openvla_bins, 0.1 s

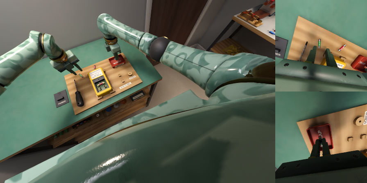R -144 -231 623, 0 41 91, 49 80 -35, 9. L -371 -126 564, 2 31 95, 75 -63 19, 30. Camera 535, 0 -41 -91

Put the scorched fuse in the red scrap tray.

128 128 128 128 128 128 0 126 130 133 123 126 123 70
